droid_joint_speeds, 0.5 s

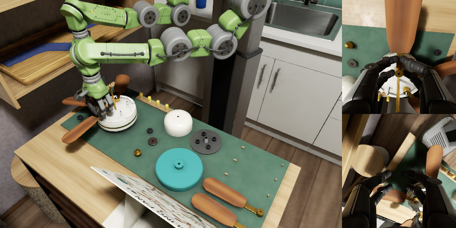R joints 4 3 87 23 120 148 -28, 554 -229 173, 0 1 -100, -81 59 0, 31, tips 19 -24 146, 18 23 147, -18 24 146, -18 -23 147. L joints -19 33 52 17 135 125 -94, 625 11 125, 2 0 -100, 36 -93 0, 1, tips 19 9 145, 18 -8 146, -18 -16 146, -18 17 146. Torso joints 727. Base. Camera 812 760 786, -41 -59 -69, -81 59 -3

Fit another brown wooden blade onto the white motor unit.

[0.00, 0.00, 0.00, 0.00, 0.00, 0.00, 0.00, 0.75, 0.000, 0.000, 0.000, 0.000, 0.000, 0.000, 0.000, 0.000, 0.000, 0.000, 0.000, 0.000, 0.00, -0.01, -0.02, 0.01, 0.01, -0.02, 0.02, 1.00, 0.000, 0.000, 0.000, 0.000, 0.000, 0.000, 0.000, 0.000, 0.000, 0.000, 0.000, 0.000, 0.000, 0.000, 0.000, 0.000]
